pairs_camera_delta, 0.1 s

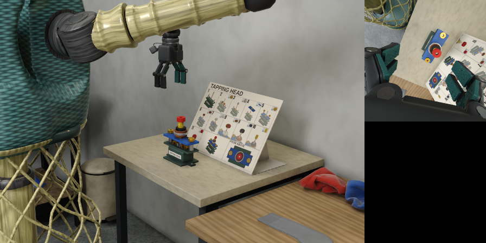R -44 -142 1892, 0 96 28, 65 -21 73, 100. Base. Camera 708, 1 -96 -28

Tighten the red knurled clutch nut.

done
